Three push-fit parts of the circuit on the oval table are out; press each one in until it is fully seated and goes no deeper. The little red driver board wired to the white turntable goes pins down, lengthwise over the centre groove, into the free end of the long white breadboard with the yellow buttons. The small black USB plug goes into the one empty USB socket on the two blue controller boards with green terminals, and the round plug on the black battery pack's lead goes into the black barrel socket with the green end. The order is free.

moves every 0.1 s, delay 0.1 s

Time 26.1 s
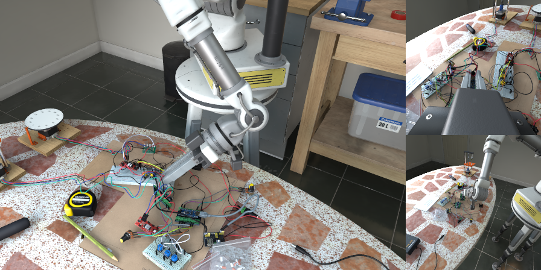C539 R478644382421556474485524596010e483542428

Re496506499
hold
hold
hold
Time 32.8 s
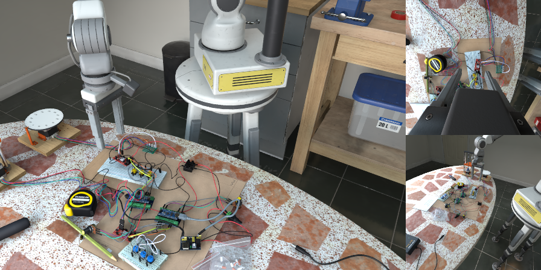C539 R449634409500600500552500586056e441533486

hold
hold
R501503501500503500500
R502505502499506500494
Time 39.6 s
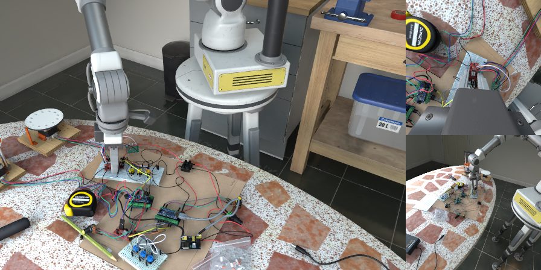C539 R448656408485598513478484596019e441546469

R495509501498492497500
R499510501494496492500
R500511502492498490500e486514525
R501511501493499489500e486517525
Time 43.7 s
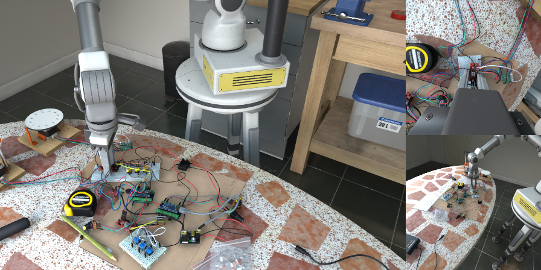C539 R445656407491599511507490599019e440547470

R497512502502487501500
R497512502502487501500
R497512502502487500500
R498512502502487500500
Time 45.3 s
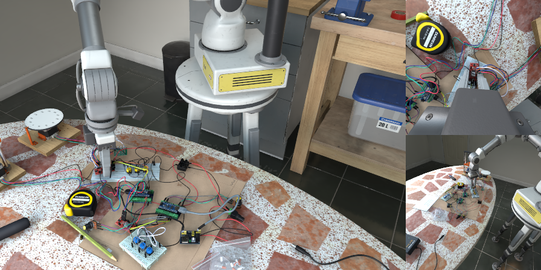C539 R443656405487599506460489591019e439547472

R500513503504499497500
R500513503504498497500
R500513503504499496500
R500513503505499496500
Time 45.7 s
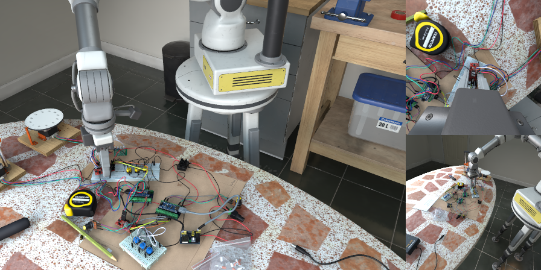C539 R443656405491599508460489591019e438549472

R500512503505499496500
R500512503505499497500
R500512503505499496500
R500512503505499496500
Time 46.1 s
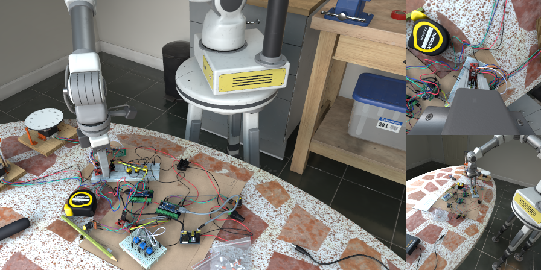C539 R443656405496599512459487590019e438551471

R500512502505498496500
R500512502505499496500
R501512502504501496500
R501512502503506497500
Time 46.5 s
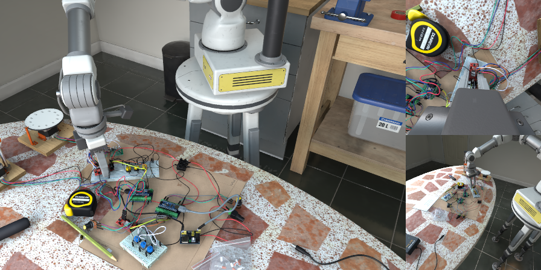C539 R442656406500599516458485590019e438553470

R502512502503509499500e498511497
R502512502503510499500
R502513502502511500500
R502513502502511500500
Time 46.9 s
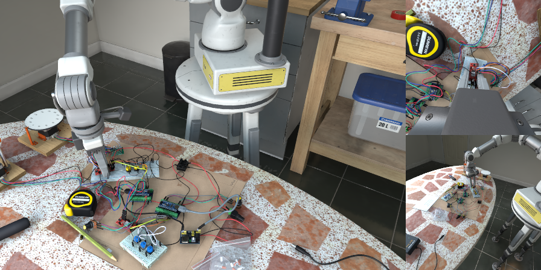C539 R443656406504598517470485594019e437554470

R502513502502509500500
hold
hold
hold
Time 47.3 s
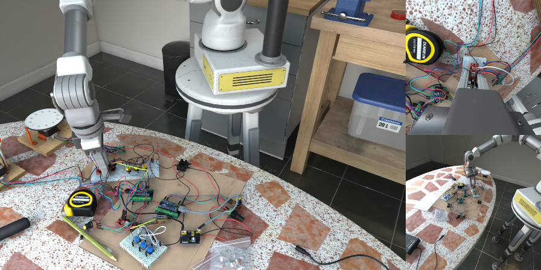C539 R444656406506598516479485597019e437554470

hold
R500513502502497499500
R499513502501494499500
R499513502500495500500
R500513502498498500500
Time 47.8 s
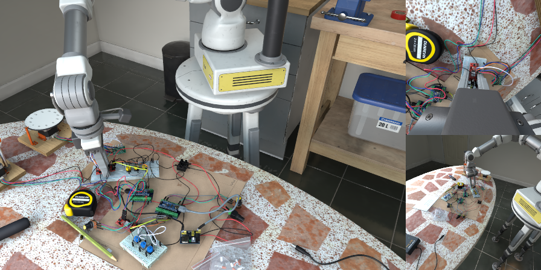C539 R443656406505599516476485596019e437554471

R500513502498500500500
R501513503498500500500
R501513503498500500500
R501513503497500500500
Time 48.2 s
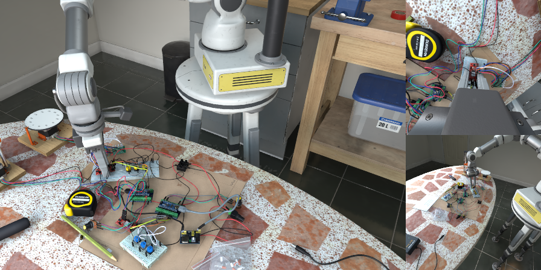C539 R443656405504599511474491596019e436552474

R501513503497500500500
R501513503497500500500
R501513503497500499500
R501513503497500499500
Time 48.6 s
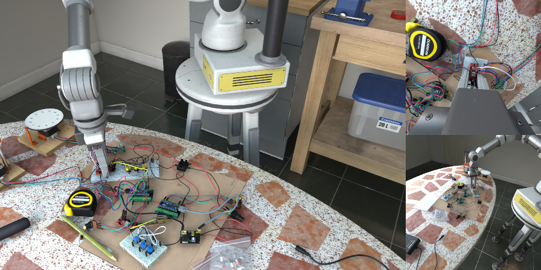C539 R443656405503600505475496597019e436551476

R501513503498500498500
R501512503498500497500
R500512503497501496500e493513511
R500512503496501496500
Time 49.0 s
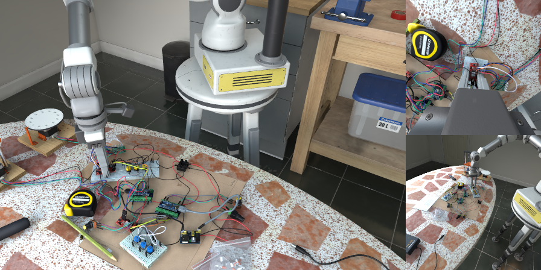C539 R443657405505600500475501597019e435552480

R500511504496500496500
R500511504496500496500
R500511504496500496500
R500511503496501496500
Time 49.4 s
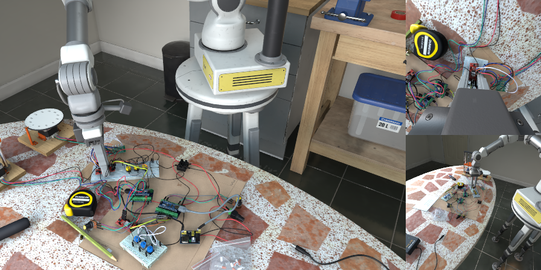C539 R443656405509599495475508597019e433553485

R500512503497504497500
R500512503499507499500
R499512503499509499500
R499513503499509499500
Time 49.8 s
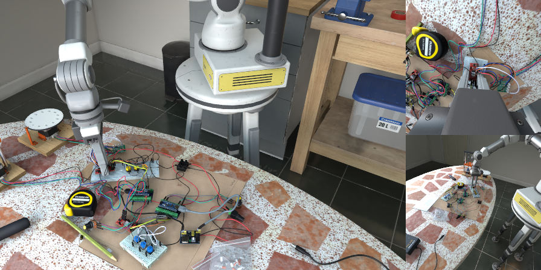C539 R443656405510599491480511597019e433553486

hold
R501512504500503498500
hold
R501513504
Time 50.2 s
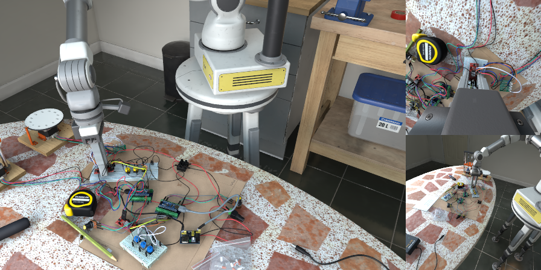C539 R443656405510599490487511598019e433552486

hold
R501513504500502499500
R501513504500503499500
R501513504501503500500
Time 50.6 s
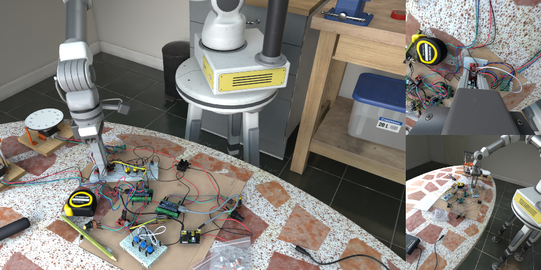C539 R443656405510599490488511599019e433552486

R501513504502502500500
R501513504503502501500
R501513504503502501500
R501513504504501502500
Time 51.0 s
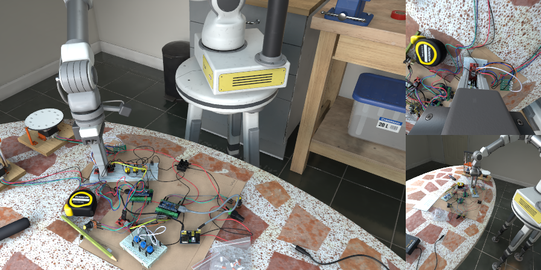C539 R443656405507599493489508599019e434551484

R501513504503501501500e500506493
R501513504503501501500e499508494
R501513504503501501500
R501513503503501502500
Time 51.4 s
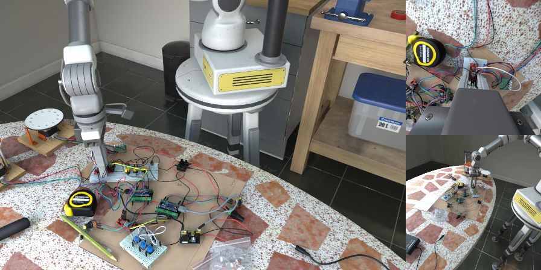C539 R443657405503600498489502599019e435550480

R501513503503501502500
R501513503503501501500
hold
hold
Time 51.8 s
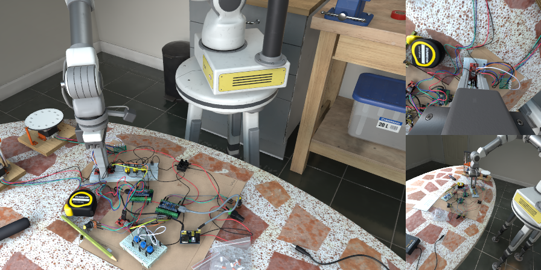C539 R443657405501600500490500599019e436549478

R500511503
R500509503
R500508502
R500506502501500501510
R500506501501500501505
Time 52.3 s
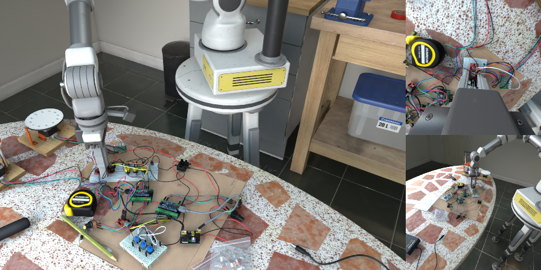C539 R443657405501600501490500599019e436549478

hold
hold
hold
hold
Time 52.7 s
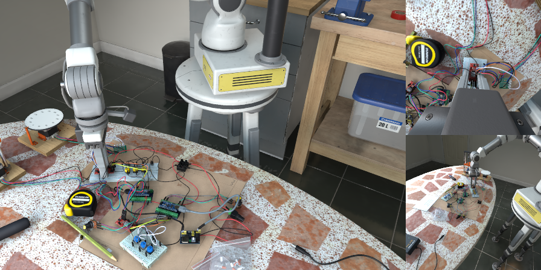C539 R443657405501600501490499599024e436549477

R500506502
hold
hold
R500506502500500501500
R500506502498500502500
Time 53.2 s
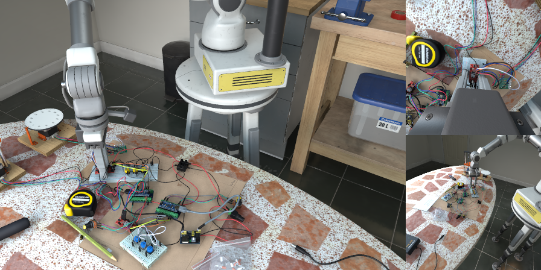C539 R443657405500600500490500599024e436549477

R501507502497500503500
R501507502497499503500
R500508503496499503500
R500508503496501503500
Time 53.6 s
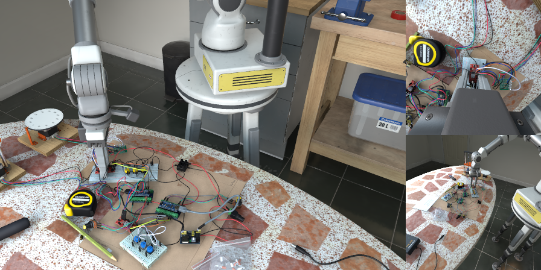C539 R443656405496600497489503599024e437547478

R499509503497505502500
R499509503499508501500
R499510503501507499500
R500510503503503497500
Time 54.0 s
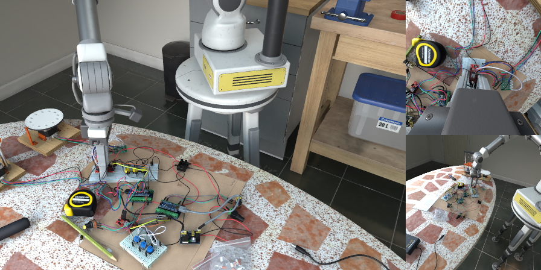C539 R442656405493600494494506600023e437544479

R500510503503501496500
R501510503503501496500
R500510502503501497500
R500510502503500497500
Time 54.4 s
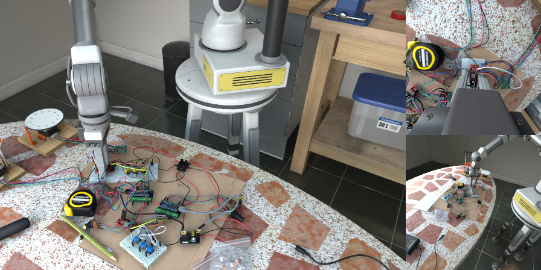C539 R442657405498600499498501600024e437547477

R500509502503500497500
R500509502505500498500
R500508502506500498500e499511491
R500508502507500498500e499513490
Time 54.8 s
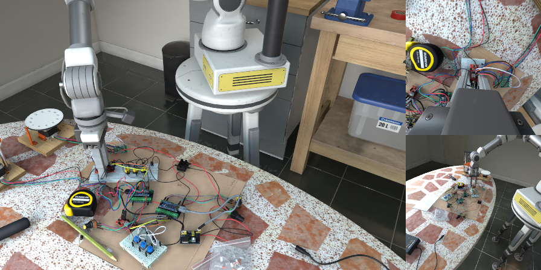C539 R442656405501600503497497600024e437549476

R500508502507500498500
R500508502507500499500
R500508502507500498500
R500508502507500498500
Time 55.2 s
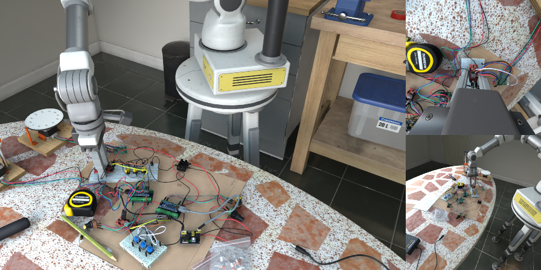C539 R442656405503599510497490599024e437551472

R500508502507499498500
R500508502507499498500
R500508502507500498500
R500508502506500499500
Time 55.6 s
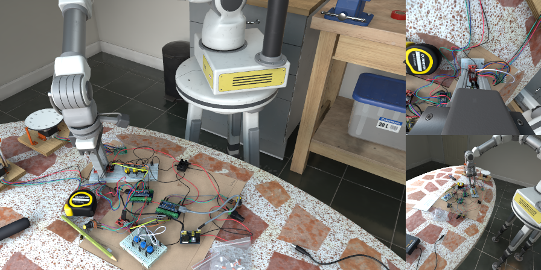C539 R442656405505598517496483599024e438553469

R500509502505498499500
R499509502503495499500
hold
hold
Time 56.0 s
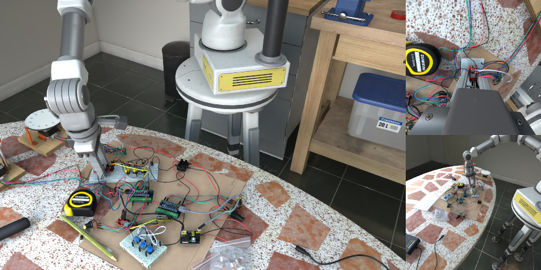C539 R442655405506597522494479598024e439554467

hold
hold
R500510502499499501500
R501510503497499501503
R500510503496500501500
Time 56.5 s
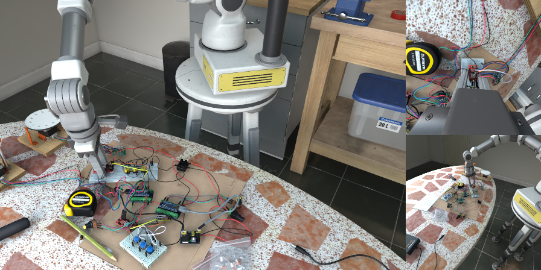C539 R442655405505598521493480598024e439553467

R501510503496500501504
R500510504497499502500
R500510505497499501504
R500509506498499501500
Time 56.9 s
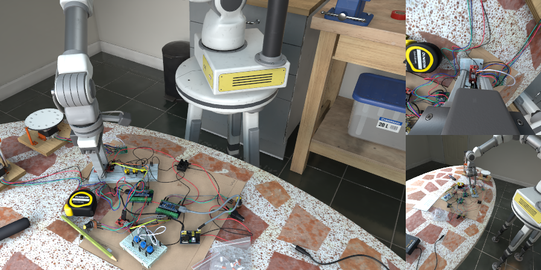C539 R442656405502599513493487599030e438551471

R500509505499499501504
R500508506500499501500
hold
hold
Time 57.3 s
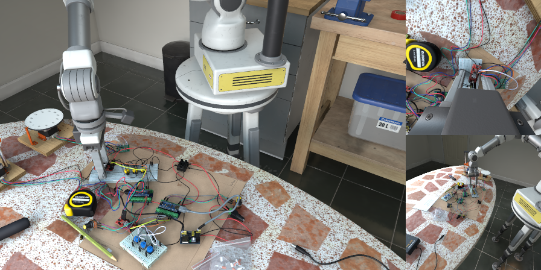C539 R442656406500600508493492599037e437549474

hold
hold
R501507504504503498500
R502507504507505497500
